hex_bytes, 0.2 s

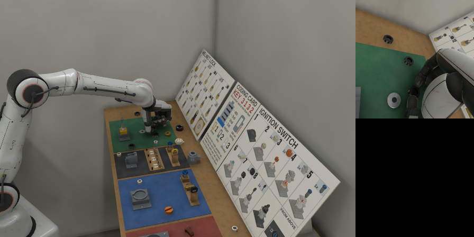R -117 802 1333, 1 100 3, 35 -3 94, 12, tips 24 42 154, 25 88 157, 9 62 105, -14 57 94, -30 55 85. Base. Camera 800, -1 49 87, 100 1 0

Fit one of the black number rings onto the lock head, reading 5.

7FE8027E9800800800E9C80080F7F58008008008017FF7BD8017FB7CE8038037D5800800800
